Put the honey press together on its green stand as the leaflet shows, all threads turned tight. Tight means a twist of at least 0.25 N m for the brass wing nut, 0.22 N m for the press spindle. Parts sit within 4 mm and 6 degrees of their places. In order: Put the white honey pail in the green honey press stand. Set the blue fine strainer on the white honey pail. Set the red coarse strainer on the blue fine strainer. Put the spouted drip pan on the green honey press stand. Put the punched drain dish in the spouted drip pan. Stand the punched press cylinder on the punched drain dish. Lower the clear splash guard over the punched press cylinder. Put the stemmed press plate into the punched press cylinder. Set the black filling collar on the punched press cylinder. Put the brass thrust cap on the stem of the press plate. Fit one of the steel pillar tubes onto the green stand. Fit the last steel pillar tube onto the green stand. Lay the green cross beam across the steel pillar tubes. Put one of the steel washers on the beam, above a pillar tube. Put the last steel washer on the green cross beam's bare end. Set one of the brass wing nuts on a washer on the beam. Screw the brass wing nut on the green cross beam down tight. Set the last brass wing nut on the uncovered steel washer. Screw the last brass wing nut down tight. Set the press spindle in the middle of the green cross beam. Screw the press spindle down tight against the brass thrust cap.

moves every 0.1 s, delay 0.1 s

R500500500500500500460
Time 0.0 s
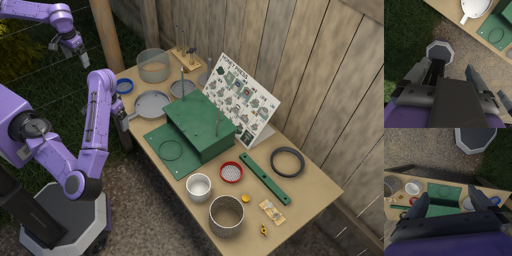C553 R426752442500600500417500556094e416731366 L379739513500600500583500444094e297690530

R507507499500499500460 L492500497
R518519497500499500460 L480500493
R531532495500498500480 L464500486
R540541494500497500500 L449500480
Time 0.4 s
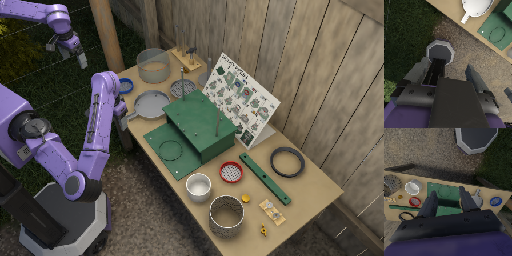C553 R431757441500600500417500555036e415733365 L374739511500600500583500444094e292689532

R546547492500496500500 L439500475
R548550491500496499500 L434500473
R549552489500496499500 L442501477
R549552488500496499500 L456501483
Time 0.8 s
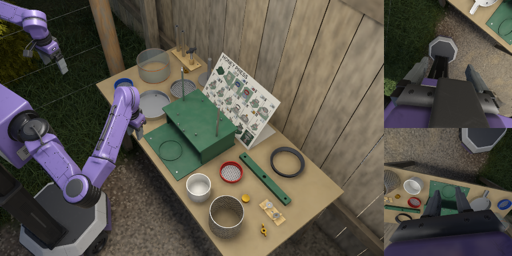C553 R445771439499600500415499552036e414737364 L356739504501600500583499444094e280687536

R549552487500496499500 L474501490
R549553487500497499500 L488500495
R548553486500497499500 L496500498
R548553485500497499500
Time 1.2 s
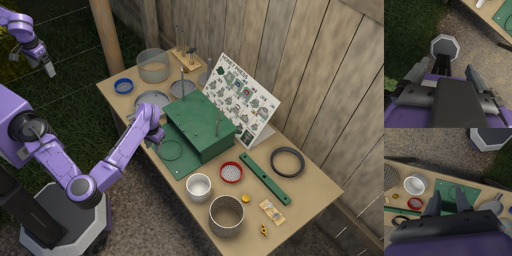C553 R461789435499600500413499548036e415740365 L347739500501600500583500444094e272687538

R547552484500496498500
R546552484500496498500
R546552483500496498500
R546552483500496499500
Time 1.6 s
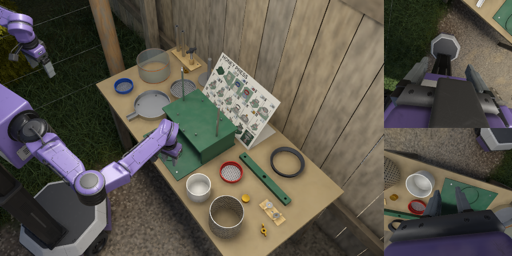C553 R479809429499600500410499544036e420741371 L347739500500600500583500444094e272687538

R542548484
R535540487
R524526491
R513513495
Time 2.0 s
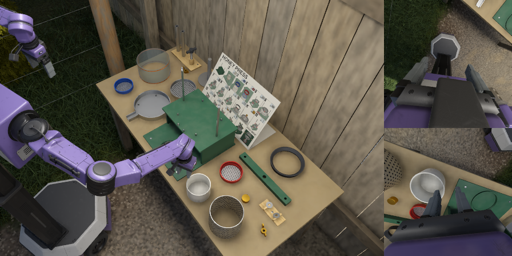C553 R490823425499600499409499542036e426741378 L347739500500600500583500444094e272687538

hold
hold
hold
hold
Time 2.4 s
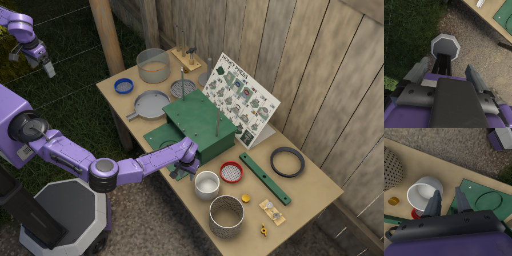C553 R492825424500600500409500542036e427741380 L347739500500600500583500444094e272687538

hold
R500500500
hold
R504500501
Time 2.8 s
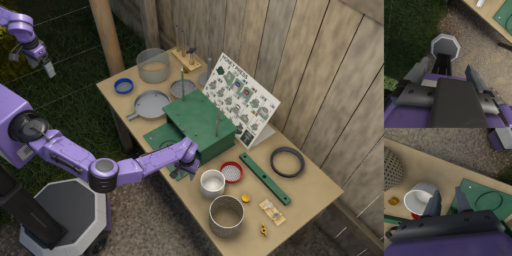C553 R493825424500600500409500542036e427741380 L347739500500600500583500444094e272687538

R521499504
R537501508500499500500
R542513513
R537526515
